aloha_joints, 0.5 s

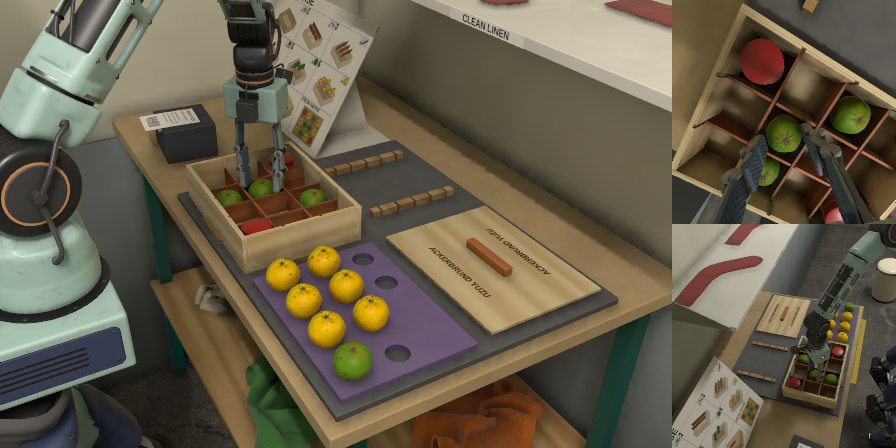R joints -13 39 29 103 -26 45 12, 434 289 80, 0 0 -100, 69 -72 0, 50. Torso joints 371. Base. Camera 3 -767 700, 41 74 -54, 87 -49 0
[-0.232, 0.684, 0.511, 1.792, -0.451, 0.781, 0.206, 0.36, 0.371, 0.000, 0.000, 0.000]

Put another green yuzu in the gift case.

[-0.231, 0.683, 0.510, 1.792, -0.452, 0.780, 0.206, 0.23, 0.371, 0.000, 0.000, 0.000]
